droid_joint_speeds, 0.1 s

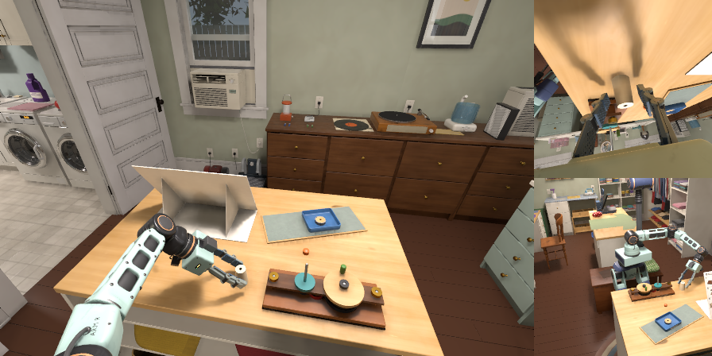R joints -80 87 -80 81 -137 -76 88, 506 199 48, 12 -65 -75, 98 19 0, 62. Torso joints 385. Base. Camera 10 131 684, 85 -4 -52, -4 -100 0

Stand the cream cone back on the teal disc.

[0.32, -0.80, 0.28, 0.57, 0.57, 0.32, -0.90, 0.55, -0.001, 0.000, 0.000, 0.00]
